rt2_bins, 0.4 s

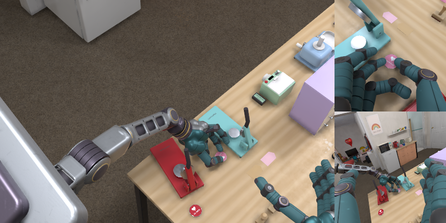R 385 -751 480, 93 36 -7, 33 -90 -29, 202, tips 0 -119 232, 37 116 235, 0 116 235, -37 116 235. L 697 -578 36, -3 -67 -74, -100 2 2, 24, tips 0 27 231, 37 -52 235, 0 -25 236, -37 34 156. Camera -164 -357 1701, 54 1 -84, 3 -100 1

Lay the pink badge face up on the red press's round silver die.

0 128 128 128 128 128 128 0 128 128 128 128 128 128 128 128 128 128 128 128 138 141 151 127 127 125 243 128 128 128 128 128 128 128 128 128 128 128 128
